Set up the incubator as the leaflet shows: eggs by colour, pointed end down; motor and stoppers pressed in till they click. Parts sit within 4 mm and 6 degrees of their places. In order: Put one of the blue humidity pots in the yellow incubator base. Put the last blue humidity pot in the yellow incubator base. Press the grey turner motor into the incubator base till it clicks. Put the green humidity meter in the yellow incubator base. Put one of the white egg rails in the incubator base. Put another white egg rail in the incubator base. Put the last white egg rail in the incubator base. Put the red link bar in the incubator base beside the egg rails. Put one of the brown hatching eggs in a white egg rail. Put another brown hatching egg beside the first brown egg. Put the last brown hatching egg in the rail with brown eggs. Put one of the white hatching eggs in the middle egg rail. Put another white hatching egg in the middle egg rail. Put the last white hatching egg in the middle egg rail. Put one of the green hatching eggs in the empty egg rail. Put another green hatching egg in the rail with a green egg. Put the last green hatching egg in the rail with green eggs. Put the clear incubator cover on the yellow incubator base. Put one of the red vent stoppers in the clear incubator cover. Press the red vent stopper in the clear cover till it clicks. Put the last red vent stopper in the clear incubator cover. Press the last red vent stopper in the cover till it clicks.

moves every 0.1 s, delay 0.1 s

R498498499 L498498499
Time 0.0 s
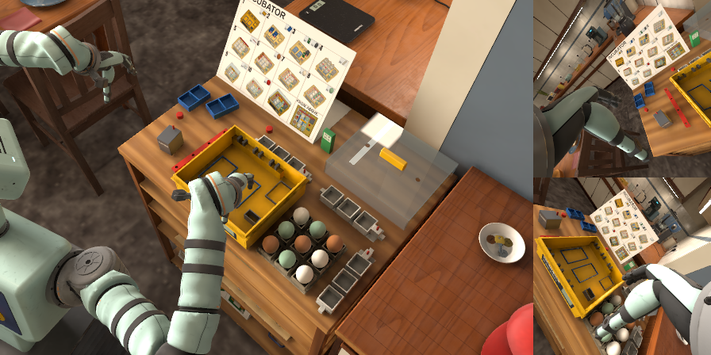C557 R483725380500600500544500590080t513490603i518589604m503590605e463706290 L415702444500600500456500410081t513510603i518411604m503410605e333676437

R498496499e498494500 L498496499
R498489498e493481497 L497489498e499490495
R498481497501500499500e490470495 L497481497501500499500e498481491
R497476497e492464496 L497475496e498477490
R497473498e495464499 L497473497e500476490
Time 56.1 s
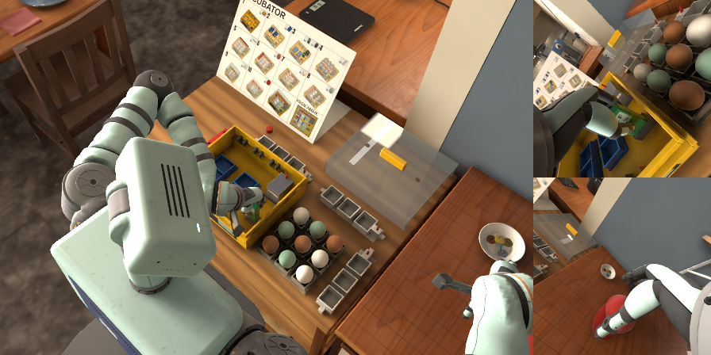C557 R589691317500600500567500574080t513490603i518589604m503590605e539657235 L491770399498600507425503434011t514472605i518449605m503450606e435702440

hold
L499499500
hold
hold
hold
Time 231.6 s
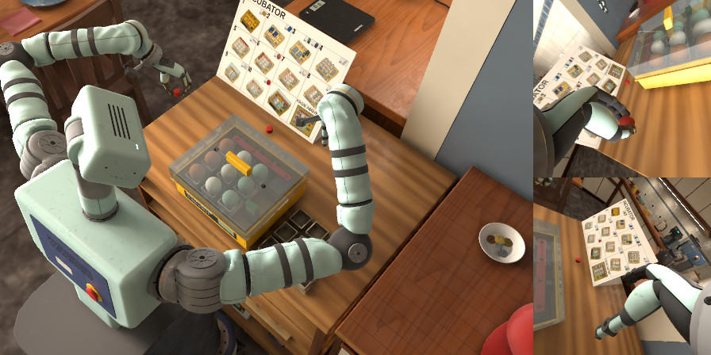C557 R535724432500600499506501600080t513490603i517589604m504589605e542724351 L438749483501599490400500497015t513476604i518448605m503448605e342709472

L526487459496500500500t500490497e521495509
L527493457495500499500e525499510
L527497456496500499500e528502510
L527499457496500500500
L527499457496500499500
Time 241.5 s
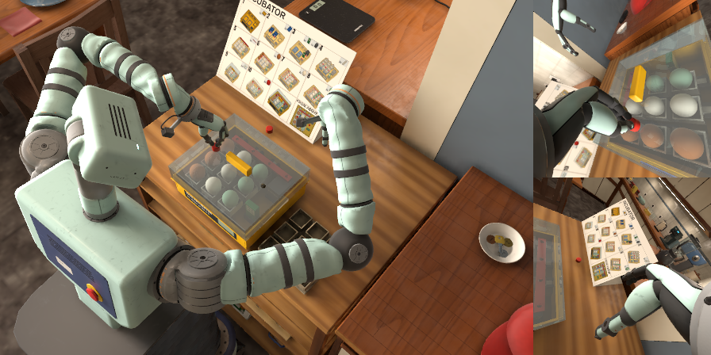C557 R535724432500600500506500600080t513490603i517589604m504589605e542724351 L466748438500600500400500497001t513468604i518455605m504454605e381704479

L499505499
L499506499
L499508500i500499500
L498509501m500499501
L498509501
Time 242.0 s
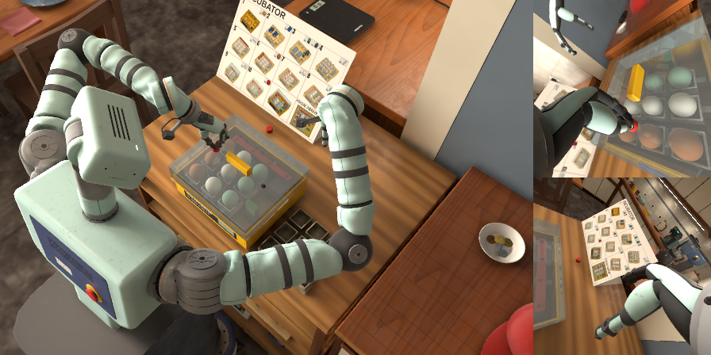C557 R535724431500600500506500600080t513490603i517589604m504589605e542724351 L466750437501600500400501497001t513468605i518455605m504454604e382705480

L499510501i500498500
hold
L498508500m500498502
L498505500
L499502500i501498501
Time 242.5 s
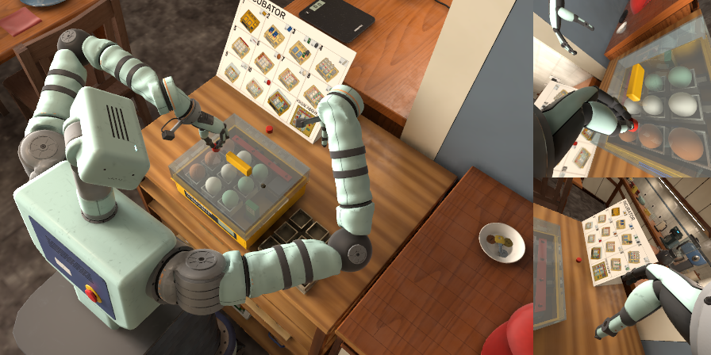C557 R535724432500600500506500600080t513490603i517589604m504589605e542724351 L466750437501600500400501497002t513468605i517454604m504454605e382705480

Lt500499499
hold
Lt499498499i500498501m500497502
Li500501500
hold
Lm500496503
Lt500498500
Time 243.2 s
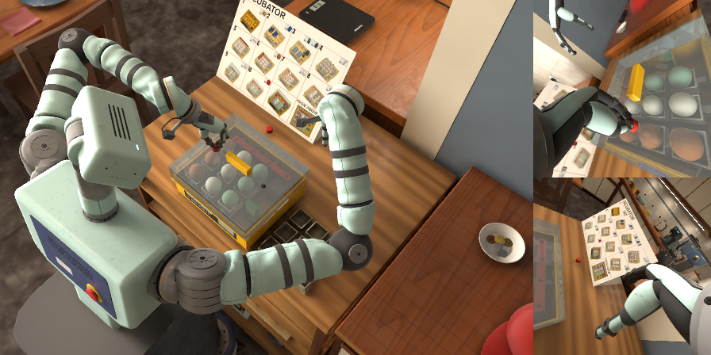C557 R535724432500600500506500600080t513490603i517589604m504589605e542724351 L466749438501600500400501497001t512468604i518453605m504455605e382705480

hold
Lm499496502
Lm499495502
hold
Li499500500
Lm500495503
hold
Lt501500500i500501500
hold
hold
hold
hold
Li500501499m500494503
hold
Lt501500500
hold
Lm499493503
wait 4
Lt501501500
Lm499493504
hold
Li499501500m500492504
Lt499500500
Li500500501
hold
hold
